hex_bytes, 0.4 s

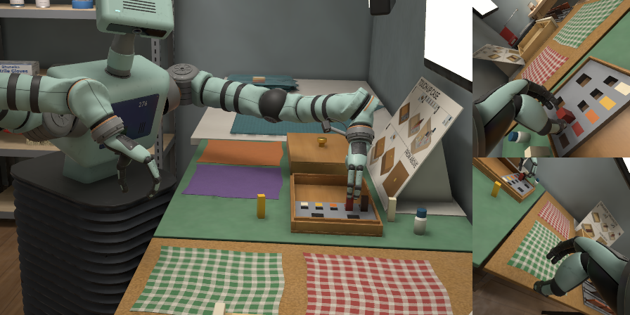R -186 411 1080, 0 100 0, 94 0 -33, 44, tips 13 11 104, 20 67 105, 5 68 105. L 272 478 1265, -2 100 2, 8 -1 100, 29, tips 13 -18 105, 20 -60 106, 6 -60 106. Base. Camera 553, 0 30 95, 100 -1 0

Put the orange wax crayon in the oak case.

8077FF7FC8008008007418008008008008008008008008007BAC306CD8247FD65EA47800800800800800800800800800800800800
